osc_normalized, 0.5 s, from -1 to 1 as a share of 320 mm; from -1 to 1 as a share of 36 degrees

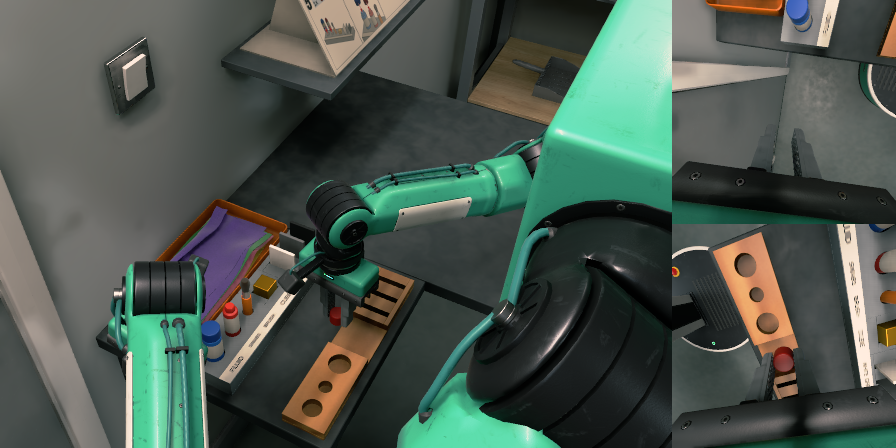R 408 -89 99, -1 -1 -100, 99 -12 -1, 23. L 535 178 175, 26 -1 -96, -96 1 -26, 20. Base. Camera 102 526 947, 33 -64 -69, -88 -47 2

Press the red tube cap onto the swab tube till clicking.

[0.267, 0.153, 0.072, -0.002, 0.000, 0.129, 0.77, 0.000, 0.001, 0.000, 0.000, 0.000, 0.000, 0.63, 0.000, 0.000, 0.000]
